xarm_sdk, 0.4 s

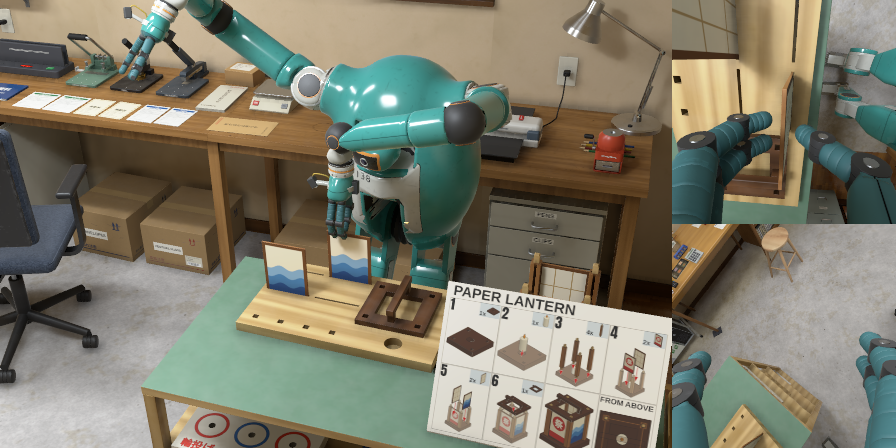R 405 -522 525, 59 -29 -75, -68 -68 -28, 126, tips 0 -75 146, 12 74 147, -12 74 147. L 339 -21 171, 6 1 -100, -100 -5 -6, 20, tips 0 19 145, 12 -18 146, -12 -18 147. Base. Camera 1924 715 1221, -78 -37 -51, -41 91 -3
right.set_servo_cartesian([405.1, -522.3, 524.9, -159.8, -36.9, -57.8])
right.set_gripper_position(850)
right.move_thumb(0.0, -74.9, 145.6)
right.move_index(11.5, 73.7, 146.7)
right.move_middle(-11.5, 73.6, 146.7)
left.set_servo_cartesian([338.7, -21.4, 170.7, -176.7, 0.4, -86.9])
left.set_gripper_position(133)
left.move_thumb(0.0, 18.8, 145.4)
left.move_index(11.5, -18.4, 146.3)
left.move_middle(-11.5, -17.7, 146.5)
base.move(0.0, 0.0, 0.0)

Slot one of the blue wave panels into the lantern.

right.set_servo_cartesian([404.8, -522.3, 525.2, -159.7, -36.9, -57.8])
left.set_servo_cartesian([339.0, -22.1, 148.6, -176.4, 0.1, -86.9])
left.set_gripper_position(70)
left.move_thumb(0.0, 15.9, 145.2)
left.move_index(11.5, -15.3, 146.2)
left.move_middle(-11.5, -15.1, 146.4)
base.move(0.0, 0.2, 0.0)
